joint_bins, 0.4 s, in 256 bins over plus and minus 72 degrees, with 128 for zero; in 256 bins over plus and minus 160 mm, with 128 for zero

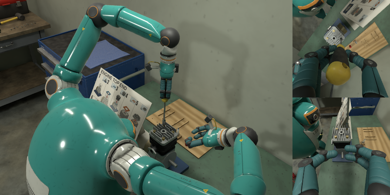R joints 15 107 -2 121 -20 62 -169, 319 -217 288, -7 83 -56, 100 7 -1, 16, tips 0 -17 129, 12 16 130, -12 16 131. L joints 154 37 -104 92 -35 80 114, 342 -48 388, -2 -1 -100, 73 68 -2, 17, tips 0 17 145, 12 -18 146, -12 -16 146. Torso joints 468. Base. Camera -285 -659 1017, 52 61 -60, 76 -65 0

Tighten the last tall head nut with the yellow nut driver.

128 128 128 128 128 128 128 32 128 128 128 128 128 128 128 128 128 128 128 128 129 128 127 128 4 128 128 128 128 128 128 128 128 128 128 128 128 128
